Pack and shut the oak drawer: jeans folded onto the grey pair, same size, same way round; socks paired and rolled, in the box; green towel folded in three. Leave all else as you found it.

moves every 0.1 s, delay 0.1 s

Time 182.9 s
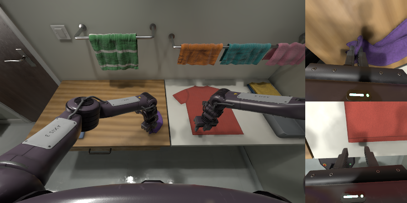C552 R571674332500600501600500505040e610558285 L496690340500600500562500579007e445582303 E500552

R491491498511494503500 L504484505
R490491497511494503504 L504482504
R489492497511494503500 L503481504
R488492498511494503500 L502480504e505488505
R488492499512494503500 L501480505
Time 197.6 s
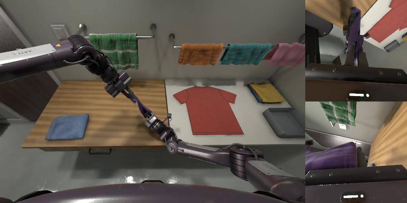C552 R482649356431486571501598520005e578611271 L478615344557582490569459559007e394540290 E500552

R501499499476495523500 L498507497507500495500
R501499499477495523500 L497508497506500495500
R501499499477496524500 L497509496506500495500
R501499499477496524500e497504494 L497509497507500496500
R501499499477495523500 L497510497507500496500
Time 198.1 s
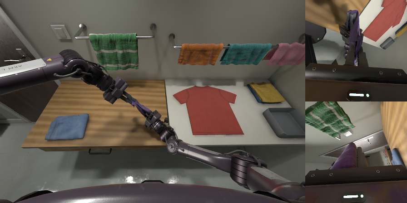C552 R482649356431486571457587476005e578614266 L477620343564577500565446553007e387545284 E500552

R501499499476495523500 L497510496507500496500
R501500498476495524500 L498510496507500495500
R501499499477496524500 L499508497507500495500
R501499499477496523500 L499508498507499496500
R501499499478496522500 L500507498507499496500
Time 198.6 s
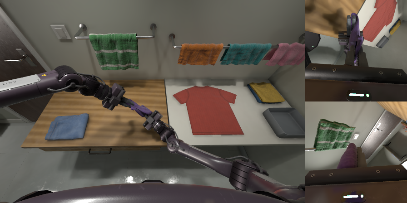C552 R482649356431486571431542441005e577616261 L475625342570571510560434546007e382550278 E500552

R501499499487497514500 L501504499
R501499499496499505500
hold
hold
hold
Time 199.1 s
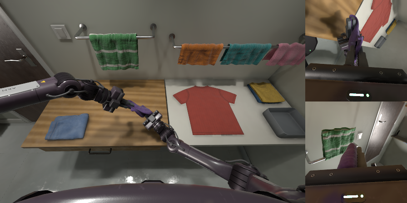C552 R482649356431486571428526435005e577617259 L475626342572569513558431544007e381551276 E500552

hold
L501498498
R502499499 L502498499
hold
L502499499
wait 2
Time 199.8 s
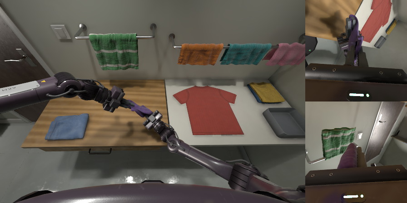C552 R482649356431486571428526435005e577617259 L476626342571569513558431544007e381551276 E500552

R501499498490498510500 L500503498503500498500
R501499499480496520500 L500506497506500496500
R501499499477495524500 L499508496507500495500
R501499499477495524500 L498508497507499495500
R501499498477495524500 L498509497507499495500
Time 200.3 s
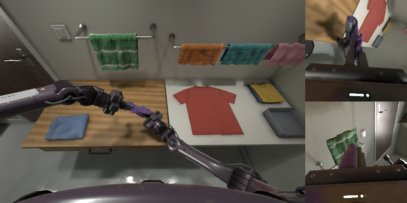C552 R482649356431486571434474430005e575619256 L475630341576561520552423536007e379554273 E500552

R501499499477495524500 L499509497507499495500
R501499499476495523500 L500508497507499495500
R501499499476495523500e495502496 L500506498507499495500
R501499499477496524500 L501504499507499496500
R501500499477496524500 L503504501506499496500
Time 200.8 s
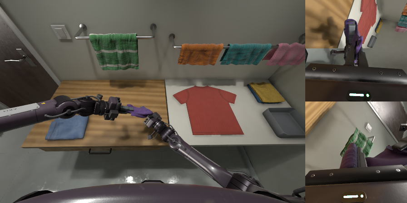C552 R482649356431486571464422450005e572621251 L475634341581551529545415527007e377558269 E500552

R501499499477495524500 L504505501506499495500
R501499499477495524500 L504505501507499495500
R502500499477495523500 L503505501507499495500
R501499499477495523500 L503506501506499495500
R501499499477495524500 L503507501506499495500e505509506
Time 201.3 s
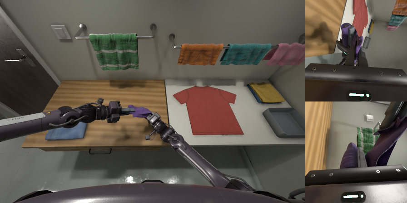C552 R482649356430486571503401484006e567623247 L476638342584541535537409518007e378563269 E500552

R501498500476496524500 L503507501507499494500
R501499499476496524500 L503505502507499494500
R501499499479495522500 L503504500506499495500
R502500499487497513500 L503502499
hold
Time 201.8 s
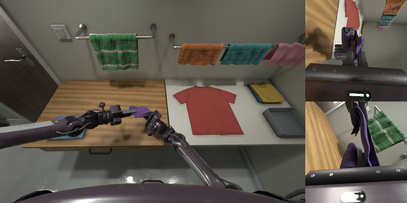C552 R482649356430486571541412523006e562624244 L477641343587529540528404509007e380568271 E500552

R501499499499500501500
hold
hold
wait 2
R502499499496499505500 L501500500503500497500
R502499499491498510500 L502501500506500495500
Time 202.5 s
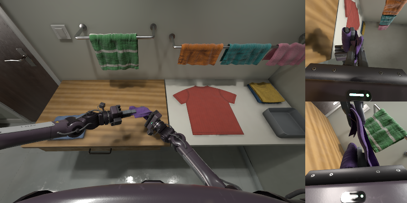C552 R482649356431486571542413524006e562624244 L477641343587529540528404509007e381569271 E500552

R501499499488498513500e496500501 L503502500508500493500
R501499500485497515500 L503502501509499492500
R501500499483496517500 L504504501510499490500
R501499499481496519500 L505504501511499489500
R501499499480496520500 L505505501511499489500
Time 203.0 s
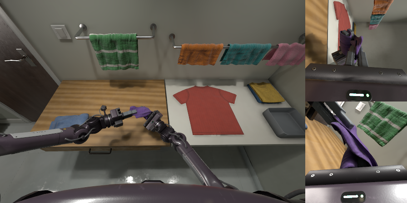C552 R482649356430486570561437548005e558624242 L479643344589508544513401493007e386580272 E500552

R501499499480496520500 L504505501511499489500
R501500499482497518500 L504502500510499489500
R501499499485497516500 L503498499509499491500
R501498499487497514500e486499500 L503496499507499492500
R502498499489498511500 L503496499506500494500
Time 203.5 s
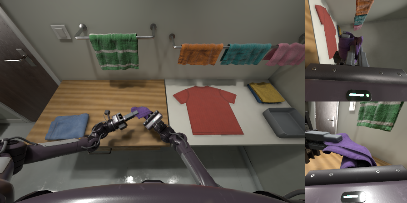C552 R482649356430486570572480567005e552624241 L480644345588483545494403475007e396595271 E500552

R501499499494499506500e490499501 L502498498503500496500
hold
hold
L500498499
L500498499501500500503
L500500499
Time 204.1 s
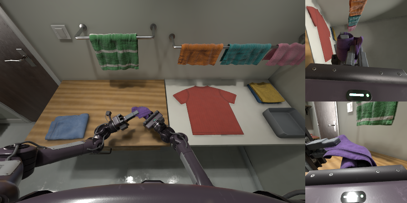C552 R482649356430486571572491569005e550624241 L481643345587477544489405471007e399598270 E500552

L501502499500500500512
L500503500
L500503500500500500522
R501499499500500501500 L500503499
L500504498500500500504
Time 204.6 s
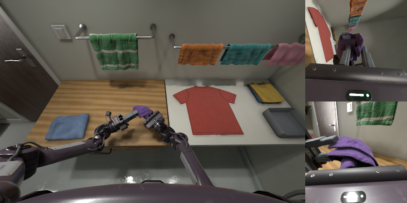C552 R482649356431486571572491569005e550624241 L480645345587477544489405471029e400600270 E500552

L499505498
L499506499500500500504
L497507499
L496507497500500501504
L494506497
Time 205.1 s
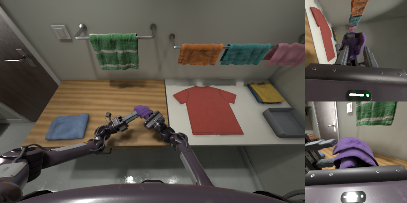C552 R482649356431486571572491569005e549624241 L479649345587477544489405472040e402602269 E500552

L493505497500500501506
L493505496497500503500
L492505495494499505506
L489504495494498507500
L488504493494498508506
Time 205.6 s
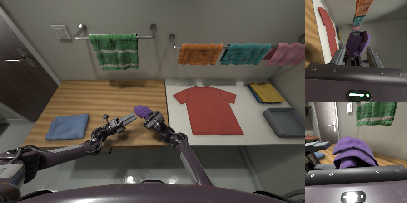C552 R482649356431486571572491569005e549624241 L474652343587485546495403477053e396597268 E500552

L486504491493499508500
L485504490492499507507e482478501
L484503490493499507500
L484502490494499507500
L490501493496499505500
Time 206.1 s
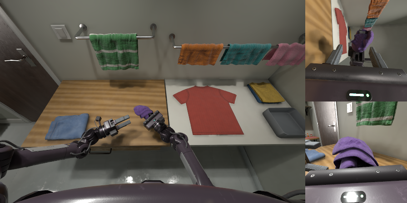C552 R483649356431486571572491569005e550624241 L466655339587503549510401490066e386585267 E500552

hold
hold
L502499499
hold
hold
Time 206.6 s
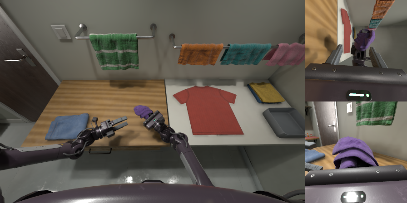C552 R483649356431486571572491569005e550624241 L464655338586507550513401493066e385584266 E500552

R515503494503500494500 L501497501496500502500
R530507489505500487500 L502496503491500505500
R536508488506501485500 L504495504490500507500
R534507489507501486500 L505496503490501507500
R531508491507500486500 L504497503489501507500
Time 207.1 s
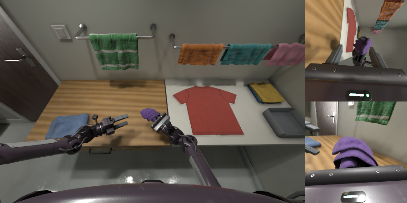C552 R496652352429494571569471567005e559624235 L465654340585521548521402506066e381576268 E500552

R528509492507500485500 L504498503489500506503
R525508494507500485500 L504497503490500506500
R522508494506500486500 L505497503490500507500
R518507496506501486500 L506498503490500507500
R514508497507501485500 L507499502490500507504
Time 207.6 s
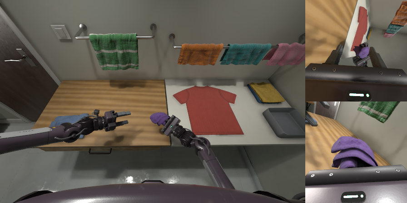C552 R509657349430506571557445561005e569623230 L467653342581541541532409525066e379569269 E500552

R511508499507499485500 L507499502490501507500
R509508500508497485500 L506499503490501506500
R507508502508496485500 L507500503490500506500
R506508503507496485500 L507500503490500507500
R506507503507496485500 L508500503490500507500
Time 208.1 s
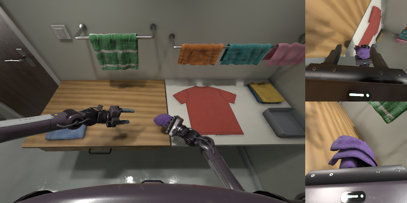C552 R513662349429517569535423554005e576622232 L470653344576557531543420542070e381565274 E500552

R506507504508497484500 L509501503491500507503
R505508504508497484500 L511502503491501508500
R504507504508496485500e511496512 L511502503491501508500
R505508505507496485500 L512502504491501507500
R504508504507496485500 L513502503491501507503
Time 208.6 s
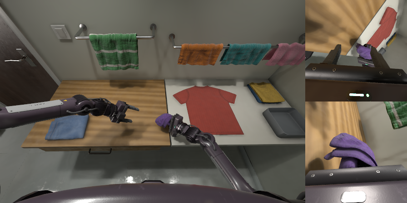C552 R515667353431529567503409542005e582620237 L476655346566573518555437555075e388563284 E500552

R503508502508497484500 L514502503492501508500e522493525
R501508500507497485500 L513502503493501507500
R501504500504498491500 L508501501495500505500
L503499499498500502500
hold
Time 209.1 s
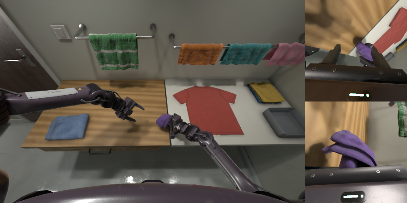C552 R516670353434535567486407534005e583619238 L481655347560580510560447560076e395560292 E500552

hold
hold
hold
L500501500
R500500499
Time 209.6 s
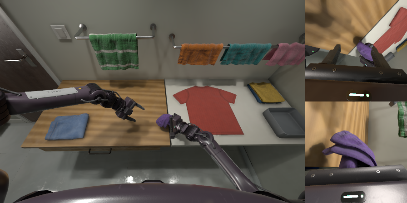C552 R516670353434535567486407534005e583619239 L481656348560580510560447560076e395560292 E500552

hold
hold
hold
hold
R499503498501499498500 L506501500496500503500
R498507497502498495500 L512502501493501506503
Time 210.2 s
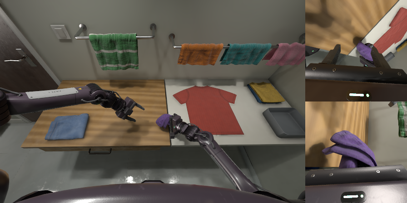C552 R516670353434535567486407534005e583619239 L481656348559580510561448560076e397560293 E500552

R498510496502498494500 L515502502492501507500
R497511494502498494500 L513503501491500508505
R495510493502498494500 L511502499491500508500
R494509492502497494500 L510502498492501507500
R493509492502497494500 L509502497493501505500
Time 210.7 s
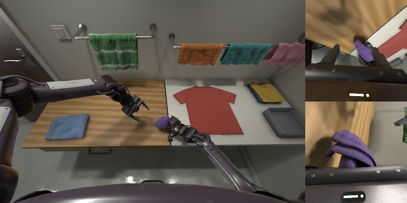C552 R513676351436540566474408530005e583619239 L487658348548588495567467566081e411559302 E500552

R494508493501498495500 L508502497495500504500
R493508492 L508503497496500503500
R494507492500500499500 L508504497496500503500
R493506492 L508505496496500503500
R493506493 L508505496496500503503
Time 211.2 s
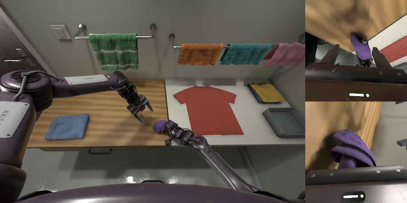C552 R510681347437542565468410528005e581620238 L493660347541590486569479569081e421560306 E500552

R493506493 L507506496496501503500
R493505493 L507506495496501503500
R494503493 L506506494496500503500
R494503493 L506506494497500503500
R494502493 L506506494497500503500
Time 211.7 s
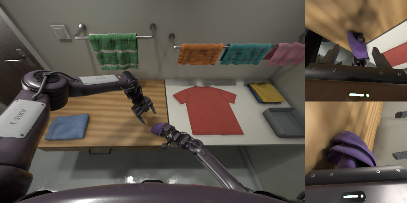C552 R506683344437543565468410528005e579621236 L496664345536591479571488570084e430562308 E500552

R494502493 L506507493496500503500
R494501494 L505507493496500503500
R495501494 L504507492496500503500
R495500494 L504508491496500502500
R495500495 L504508491497500502500
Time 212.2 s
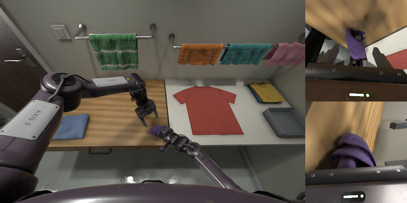C552 R503685341437542565468410528005e578621234 L499668342531591472571497570084e439565309 E500552

R497500497 L502504494498500502500
hold
hold
hold
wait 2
L498498498
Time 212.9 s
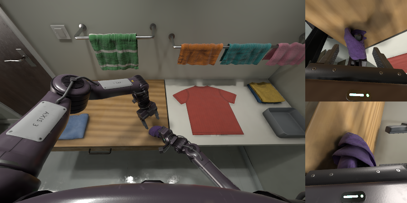C552 R502685340437542565468410528005e577621234 L500670341529591470571500570084e441565309 E500552

hold
hold
hold
L502507496
L505515493
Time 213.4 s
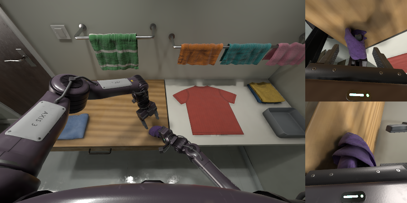C552 R502685340437542565468410528005e577621234 L500670340529591470571500570084e441566309 E500552

L505518491
L505517491500500500497
L505516492
R499499499501500500503 L505517491
L504517492
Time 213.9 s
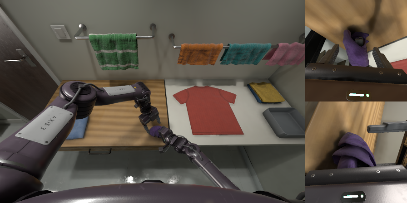C552 R502685340437542565468409528005e577621234 L503679336529591469571500570081e445573307 E500552

R499499499500500500506 L504516492501500500492
R499498499 L503509495
R499498500500500500512 L501503497500500500492
R500498499 L501501499
R500498499 L501501499500500500492
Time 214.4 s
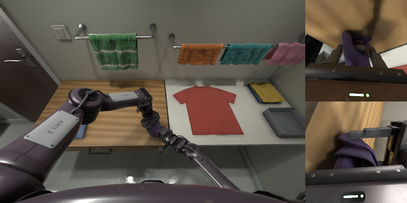C552 R502685340437542565468409528017e577621234 L505685334529591470571500570065e448576305 E500552

L501500499
L500500499500500500490
L500501499500500500490
R499499500 L500501499
hold
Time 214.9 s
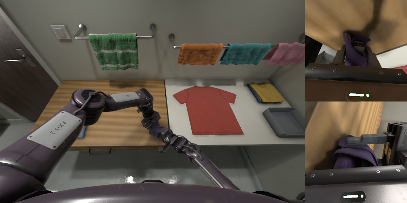C552 R502684340437542565468409528017e577621234 L506686335529591470571500570047e450577305 E500552

hold
R500499499500500500497
L500499498500500500503
R500500499
hold
R499499499
hold
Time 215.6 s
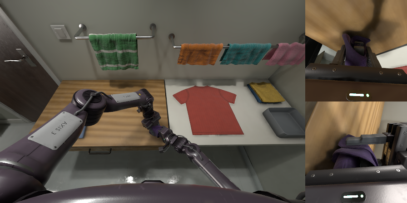C552 R502684340436542565468409528014e577621234 L506686335529591470571500570049e450577305 E500552

hold
R499500499500500500497
hold
R500499499
R500499499500500499497
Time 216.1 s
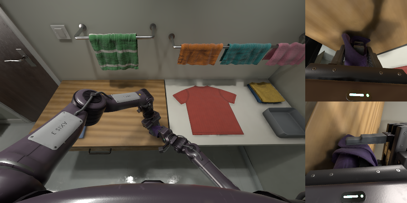C552 R502684340436542565468409528011e577621234 L506686335529591470571500570050e450577305 E500552

hold
R499500499500500500503
hold
R500499499
R502497497
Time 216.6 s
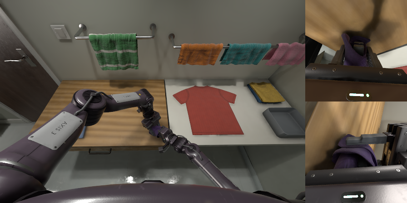C552 R502685340437543565468410528007e577621234 L506686335529591470571500570050e450577305 E500552

R504497495
R504497494
R504496494
R504496494
R504496495
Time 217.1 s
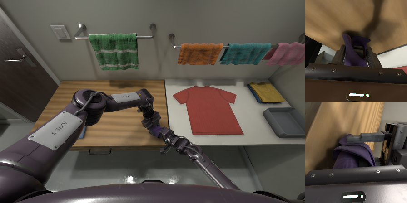C552 R504683338437543565468410528009e579620231 L506686335529591470571500570050e450577305 E500552

R504496495
R505496495e507497499
R504496494
R503496495
R502498496
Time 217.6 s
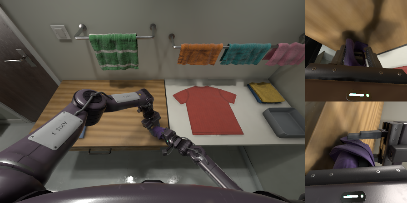C552 R507682335437543565468410528009e583619229 L506687335529591470571500570050e450577305 E500552

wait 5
R499499499
hold
hold
R499499499501500500505 L498499498500500500509
R499499499501500500503 L498499498500500500519
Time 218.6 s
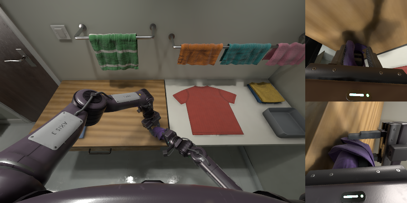C552 R507681335437542565468409528009e583619229 L506687335529591470571500570050e450577305 E500552

L498499497
R499500499500500500504
L501497495
R499499499500500500503 L505494492
L507493491
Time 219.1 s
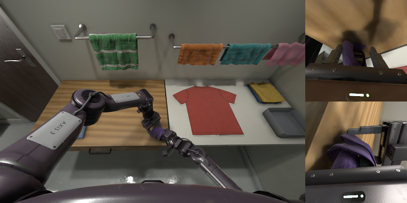C552 R507681335437542565468409527015e583619229 L506686333529591470571500570069e448576305 E500552

R500499499 L507493491
L507493491
L507494491
L504496494
hold
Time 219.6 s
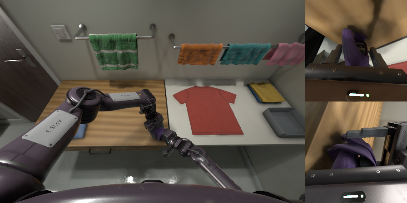C552 R507681335437542565468409528015e583619229 L510683329529591470571501570069e446575306 E500552

hold
L499499499500500499497
hold
L500500499
hold
